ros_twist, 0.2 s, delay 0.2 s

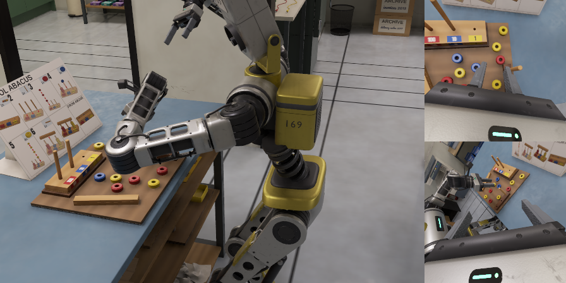R 408 -278 357, 20 79 -58, 77 -49 -40, 110. L 466 26 154, 56 -16 -81, -28 -96 0, 38. Base. Camera -242 1321 885, 28 -83 -48, -95 -30 -3

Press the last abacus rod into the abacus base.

right_twist: {linear: {x: 0.000, y: 0.000, z: 0.000}, angular: {x: 0.00, y: 0.00, z: 0.00}}
right_gripper: {position: 0.110}
left_twist: {linear: {x: 0.025, y: -0.095, z: -0.107}, angular: {x: 0.01, y: -0.01, z: -0.22}}
left_gripper: {position: 0.038}
cmd_vel: {linear: {x: 0.000, y: 0.000}, angular: {z: 0.00}}
